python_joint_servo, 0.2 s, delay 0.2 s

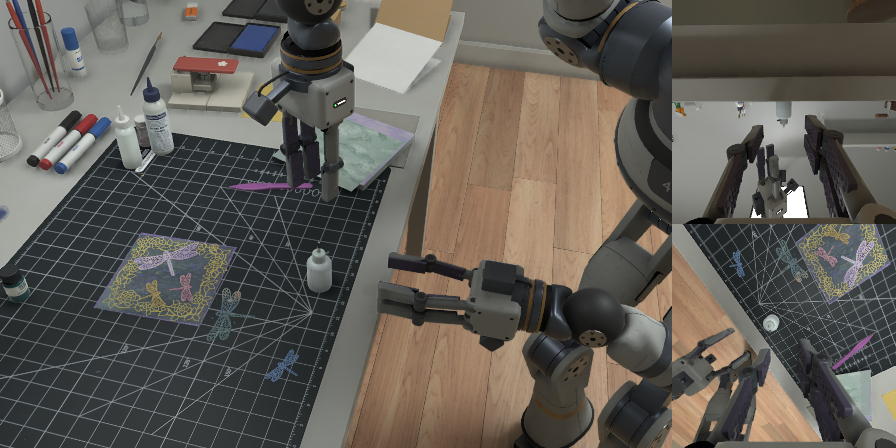R joints 170 -12 -19 75 22 -74 158, 502 -233 151, -1 1 -100, 11 -99 -1, 34. L joints 42 9 136 112 -159 -26 -2, 460 -124 39, 62 -78 0, 78 62 0, 52. Torso joints 347. Camera 856 292 648, -44 -60 -67, -81 59 0
right.servo_j([2.962, -0.202, -0.340, 1.301, 0.379, -1.290, 2.750])
right.gripper.move(0.034)
left.servo_j([0.734, 0.157, 2.373, 1.960, -2.783, -0.460, -0.028])
left.gripper.move(0.052)
torso.move(0.347)

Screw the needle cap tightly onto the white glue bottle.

right.servo_j([2.963, -0.270, -0.495, 1.325, 0.503, -1.353, 2.628])
left.servo_j([0.730, 0.170, 2.376, 1.977, -2.778, -0.462, -0.026])
